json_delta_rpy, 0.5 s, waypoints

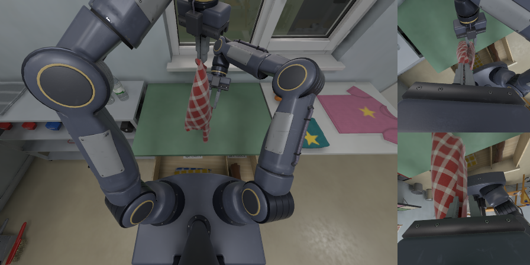R 433 -55 1034, -68 21 -70, -30 -96 0, 22. L 419 -10 1256, 7 0 -100, -57 -82 -4, 2. Base. Head 0 60. Camera 40 0 1481, 50 0 -87, 0 -100 0

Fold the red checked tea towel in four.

{"right": {"position": {"x": 0.0, "y": 0.0, "z": -0.1}, "rotation": {"roll": 0.0, "pitch": -0.5, "yaw": 0.0}}, "left": {"position": {"x": 0.3, "y": -0.9, "z": -0.1}, "rotation": {"roll": 0.0, "pitch": 0.0, "yaw": -0.1}, "grip": 0.00}, "base": {"forward": -0.2, "left": 0.0, "turn_left": 0.0}}
